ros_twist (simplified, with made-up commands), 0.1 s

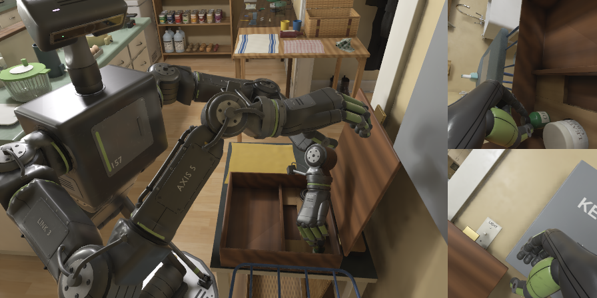R 575 90 450, 52 43 -74, 57 47 68, 31, tips 15 24 124, 21 70 125, 4 70 125, -12 71 122, -28 73 109. L 568 144 68, 49 -14 -86, 25 97 -1, 5, tips 15 -32 124, 16 -59 126, 7 -45 63, -11 -42 56, -22 -42 51. Base. Camera 636 -388 761, -43 67 -60, 86 51 -5

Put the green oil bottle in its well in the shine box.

right_twist: {linear: {x: 0.000, y: 0.000, z: 0.000}, angular: {x: 0.00, y: 0.00, z: 0.00}}
right_gripper: {position: 0.031}
right_thumb: {thumb_x: 0.000, thumb_y: 0.000, thumb_z: 0.000}
right_index: {index_x: 0.000, index_y: 0.000, index_z: 0.000}
right_middle: {middle_x: 0.000, middle_y: 0.000, middle_z: 0.000}
right_ring: {ring_x: 0.000, ring_y: 0.000, ring_z: 0.000}
right_little: {little_x: 0.000, little_y: 0.000, little_z: 0.000}
left_twist: {linear: {x: 0.000, y: 0.000, z: 0.000}, angular: {x: 0.00, y: 0.00, z: 0.00}}
left_gripper: {position: 0.000}
left_thumb: {thumb_x: -0.007, thumb_y: 0.080, thumb_z: 0.030}
left_index: {index_x: -0.015, index_y: -0.082, index_z: 0.034}
left_middle: {middle_x: 0.000, middle_y: 0.000, middle_z: 0.000}
left_ring: {ring_x: 0.000, ring_y: 0.000, ring_z: 0.000}
left_little: {little_x: 0.000, little_y: 0.000, little_z: 0.000}
cmd_vel: {linear: {x: 0.000, y: 0.000}, angular: {z: 0.00}}
